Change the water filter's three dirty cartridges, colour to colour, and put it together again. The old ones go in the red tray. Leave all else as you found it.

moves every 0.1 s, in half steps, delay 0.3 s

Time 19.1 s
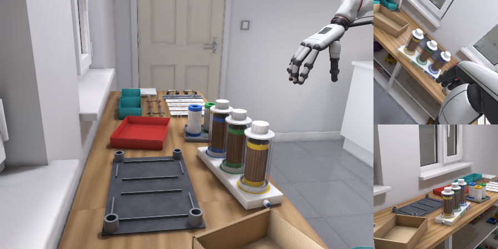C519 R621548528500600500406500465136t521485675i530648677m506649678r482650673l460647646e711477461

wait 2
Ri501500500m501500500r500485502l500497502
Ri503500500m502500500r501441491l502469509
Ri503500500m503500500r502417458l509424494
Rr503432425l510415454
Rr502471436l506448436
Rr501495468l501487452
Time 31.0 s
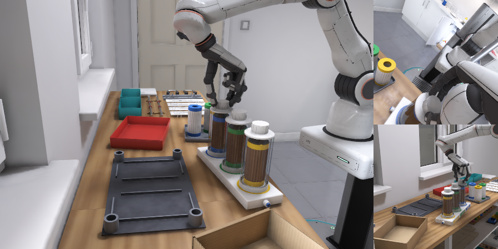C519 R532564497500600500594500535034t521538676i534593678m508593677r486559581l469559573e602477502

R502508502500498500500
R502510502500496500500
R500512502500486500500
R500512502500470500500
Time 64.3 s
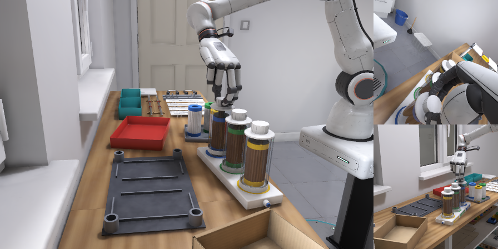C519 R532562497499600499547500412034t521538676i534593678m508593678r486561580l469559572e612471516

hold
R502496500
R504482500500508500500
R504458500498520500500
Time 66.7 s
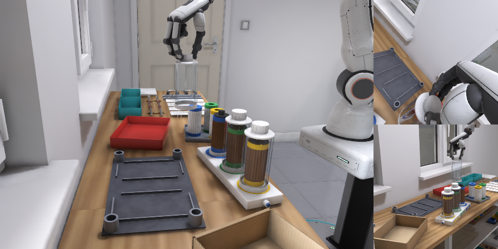C519 R501532520501600500410501456034t522538676i533593678m508593677r486561580l469559572e629465517

R504602500
R504594500
R504574500
R504556500
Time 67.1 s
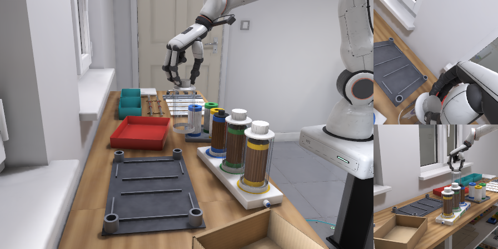C519 R500554521500600500410500457034t522538676i533593678m508593677r486561580l469559572e626465518

R504530500
R504510500
Rt502539486i497480493
hold
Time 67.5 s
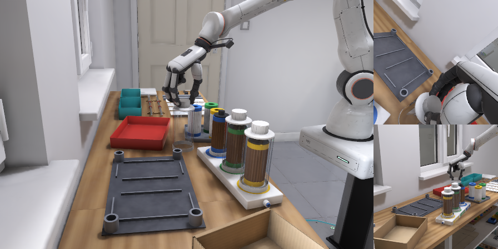C519 R500571521500600500410500457034t522538676i533593678m508593677r486561580l469559572e621467519

Rt502538487i498480494m500482493
Rt501519495i499490497m500491497
R504502502502500500500t501500500i499500500m500499500
R504500502t500499500i499501500m500501500
R504500500t500499500i500501500m500501500
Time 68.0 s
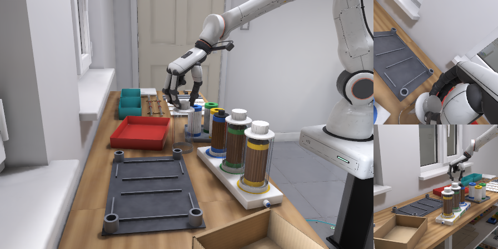C519 R500572521499600501410500457034t522538676i533593678m508593677r486561580l469559572e621467519

R504500500t500499500i500502500m500502500
Rt500497500i500503500m500503500
R502484500t500491500i500510500m500510500r500497504l500499502
R502462500498502500500t500489500i500512500m501513500r500497509l501497508
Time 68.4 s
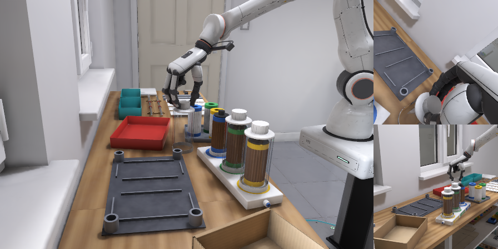C519 R500572521499600502410500457039t522535676i533596678m508595678r486561580l469559572e622467519

R502442500498514500500t500492500i500508500m501509500r500497509l501498505
R502432502500534498500t500497500r500499503l502497505
R502432500502546498500r500500503l501498504
R506440495502548500500r500500503
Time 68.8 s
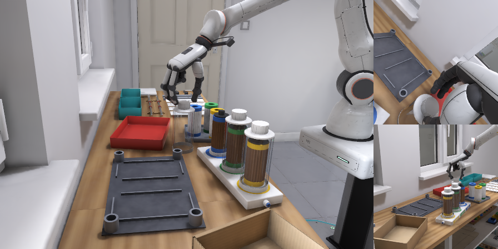C519 R501567521500600501409500459060t522526676i533607678m509607678r486557586l469557577e623466518

R507450491502546500500l500500503
R511458487502544500500r500500503
R516472480502544500500l500501502
R524488472502544500500r500500502
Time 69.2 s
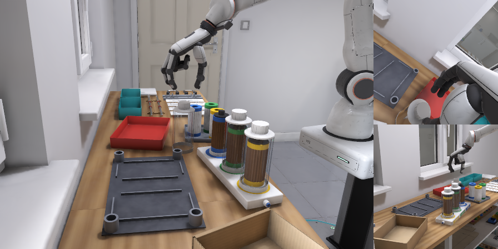C519 R501554520500600500400500491063t522524676i533608678m509608678r486557591l470555582e632464515

R527496467502542500500
R529496465502546500500
R533498461502550498500
R536498457502554498500
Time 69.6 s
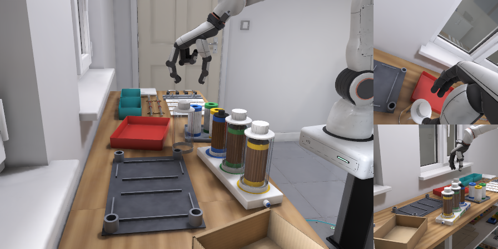C519 R505549515500600500403500524062t522524676i533608678m509608678r486557593l469555584e639462512

R540498452502562498500
R543498446502568498500
R545500444502570498500
R545502444502570496500
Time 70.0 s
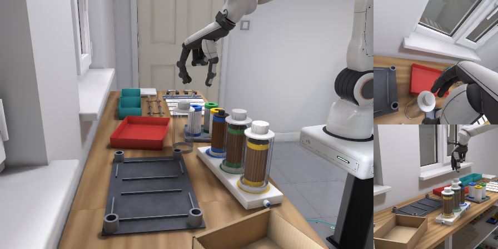C519 R512548507500600499419500559062t522524676i533608678m509608678r486557594l470555584e642462510

R545500444502570496500
R545500444500570496500
R547502444500570496500
R547502444499570494500
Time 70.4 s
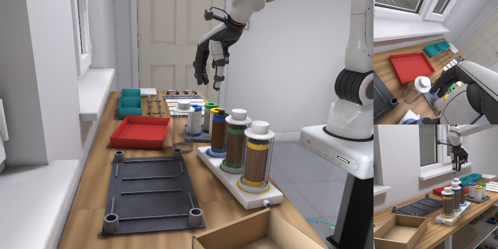C519 R521548495499600500460500592062t522524676i533608678m509608678r486557594l470555584e636463506

R547502444497568494500
R545502444498570496500
R545502444498570496500
R540508450498568496500
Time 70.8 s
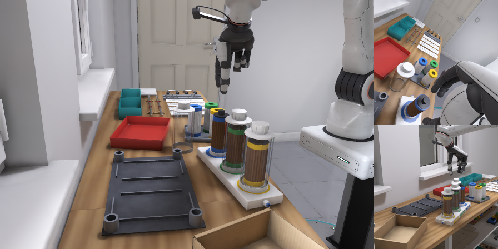C519 R531547483499600500512500599062t522524676i533608678m509608678r486557594l470555584e625467498

R531520465498566496500
R520530480498562496500
R509532493498550496500
R504526500498536496500
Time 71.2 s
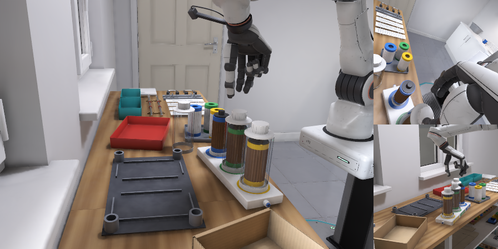C519 R540548472499600500560501580062t522524676i533608678m509608678r486557594l470555584e616471492

R502514502
R502504502498504500500
R504498500498500500500
R502498502
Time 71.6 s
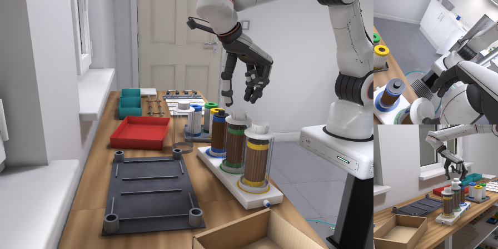C519 R541554470500600501582500557062t522524676i533608678m509608678r486557594l470555584e609475492

R500504502t500503500i501497500m500497500
R502522502t500507500i500497500r500500499l501500499
R502536500t499500500i501500500m500499500r500501500l501500500
R502538500t500504500i500498500m500497500
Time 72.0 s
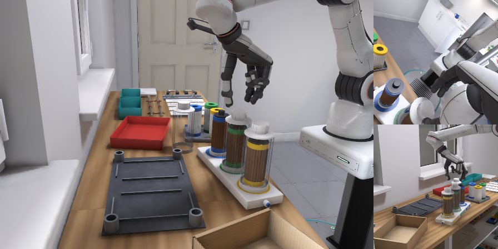C519 R541555470500600500583500556062t522524676i533608678m509608678r486557594l470555584e609475492

R502530502t500499500i500499500m500499500r500500501l500500501
R504514502i500499500
Rm500501500
hold
